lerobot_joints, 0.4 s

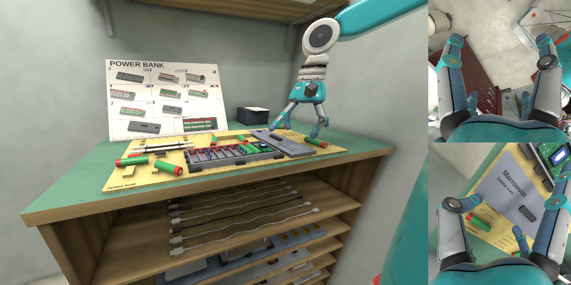R joints 67 119 -81 125 102 -66 43, 291 -509 60, 0 1 -100, 91 -41 0, 70, tips 0 -42 123, 96 0 109, 0 42 123, -94 0 110. L joints 141 72 -94 83 -49 115 -45, 386 290 431, 0 0 -100, 0 -100 0, 126, tips 0 73 123, 73 0 123, 0 -73 123, -73 0 123. Torso joints 344. Base. Head -41 21. Camera 148 -61 173, 70 -62 -35, -66 -75 0
{"right_j1.pos": 67.0, "right_j2.pos": 119.2, "right_j3.pos": -80.5, "right_j4.pos": 124.6, "right_j5.pos": 102.1, "right_j6.pos": -66.4, "right_j7.pos": 43.1, "right_grip.pos": 56, "right_thumb_x.pos": 0.0, "right_thumb_y.pos": -42.1, "right_thumb_z.pos": 122.9, "right_index_x.pos": 95.7, "right_index_y.pos": 0.0, "right_index_z.pos": 109.1, "right_middle_x.pos": 0.0, "right_middle_y.pos": 41.7, "right_middle_z.pos": 122.9, "right_ring_x.pos": -94.1, "right_ring_y.pos": 0.0, "right_ring_z.pos": 110.5, "left_j1.pos": 141.0, "left_j2.pos": 72.2, "left_j3.pos": -93.9, "left_j4.pos": 83.5, "left_j5.pos": -48.6, "left_j6.pos": 115.4, "left_j7.pos": -44.6, "left_grip.pos": 100, "left_thumb_x.pos": 0.0, "left_thumb_y.pos": 72.7, "left_thumb_z.pos": 123.1, "left_index_x.pos": 72.8, "left_index_y.pos": 0.0, "left_index_z.pos": 123.1, "left_middle_x.pos": 0.0, "left_middle_y.pos": -72.8, "left_middle_z.pos": 123.1, "left_ring_x.pos": -72.8, "left_ring_y.pos": 0.0, "left_ring_z.pos": 123.1, "t1.pos": 343.8, "forward.pos": 0.0, "left.pos": 0.0, "turn_left.pos": 0.0, "pan.pos": -41.3, "tilt.pos": 20.6}

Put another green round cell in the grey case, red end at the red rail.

{"right_j1.pos": 66.4, "right_j2.pos": 125.6, "right_j3.pos": -86.8, "right_j4.pos": 118.4, "right_j5.pos": 105.7, "right_j6.pos": -62.6, "right_j7.pos": 27.5, "right_grip.pos": 56, "right_thumb_x.pos": 0.0, "right_thumb_y.pos": -42.6, "right_thumb_z.pos": 122.9, "right_index_x.pos": 96.5, "right_index_y.pos": 0.0, "right_index_z.pos": 108.6, "right_middle_x.pos": 0.0, "right_middle_y.pos": 42.0, "right_middle_z.pos": 122.9, "right_ring_x.pos": -96.8, "right_ring_y.pos": 0.0, "right_ring_z.pos": 107.9, "left_j1.pos": 141.0, "left_j2.pos": 72.1, "left_j3.pos": -93.9, "left_j4.pos": 83.4, "left_j5.pos": -48.6, "left_j6.pos": 115.4, "left_j7.pos": -44.6, "left_grip.pos": 100, "left_thumb_x.pos": 0.0, "left_thumb_y.pos": 72.7, "left_thumb_z.pos": 123.1, "left_index_x.pos": 72.8, "left_index_y.pos": 0.0, "left_index_z.pos": 123.1, "left_middle_x.pos": 0.0, "left_middle_y.pos": -72.8, "left_middle_z.pos": 123.1, "left_ring_x.pos": -72.8, "left_ring_y.pos": 0.0, "left_ring_z.pos": 123.1, "t1.pos": 343.7, "forward.pos": 0.0, "left.pos": 0.0, "turn_left.pos": 0.0, "pan.pos": -41.4, "tilt.pos": 20.6}
